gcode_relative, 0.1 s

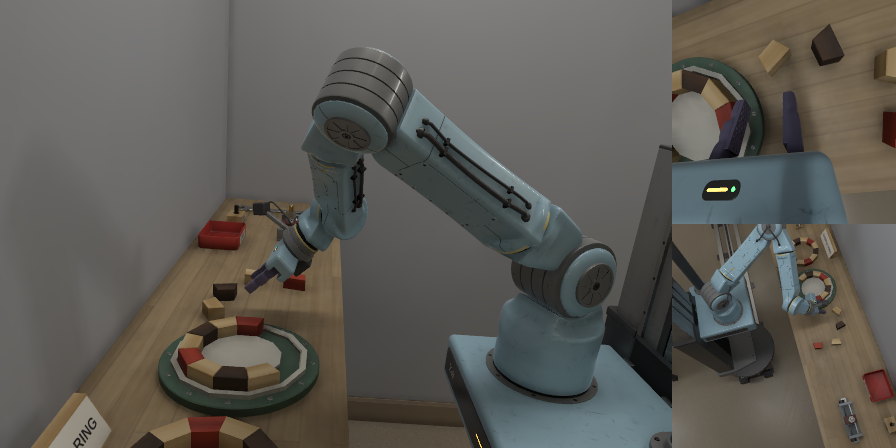R 531 -166 932, 71 -5 -70, -6 -100 1, 40. Camera 426 729 1315, -3 -96 -29, -100 1 8

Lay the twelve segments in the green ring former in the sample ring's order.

G91 G1 X-0.6 Y-21.1 Z0.1 A0.1 B-0.2 C-0.8 S40.1
